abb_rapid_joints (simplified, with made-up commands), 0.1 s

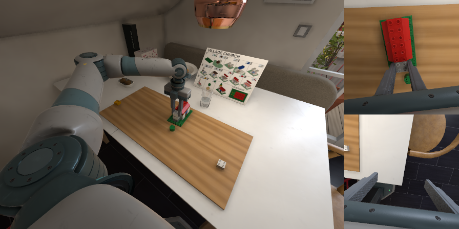R joints 136 60 -106 124 -58 98 -117, 420 -310 331, 0 0 -100, 0 -100 0, 128. L joints 91 61 -95 109 89 -86 55, 559 369 76, 0 0 -100, 12 -99 -1, 31. Torso joints 594. Base. Head 38 43. Camera 119 51 574, 57 45 -69, 62 -78 0
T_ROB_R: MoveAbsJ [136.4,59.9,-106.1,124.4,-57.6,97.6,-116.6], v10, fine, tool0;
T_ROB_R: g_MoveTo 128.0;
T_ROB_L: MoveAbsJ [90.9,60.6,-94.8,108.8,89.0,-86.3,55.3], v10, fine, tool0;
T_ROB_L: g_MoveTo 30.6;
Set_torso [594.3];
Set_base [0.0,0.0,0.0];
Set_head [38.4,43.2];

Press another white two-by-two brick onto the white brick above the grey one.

T_ROB_R: MoveAbsJ [136.3,59.8,-106.1,124.3,-57.6,97.6,-116.6], v10, fine, tool0;
T_ROB_L: MoveAbsJ [90.2,60.5,-95.2,108.7,88.3,-85.5,55.4], v30, fine, tool0;
T_ROB_L: g_MoveTo 20.6;
Set_base [0.1,0.0,0.0];
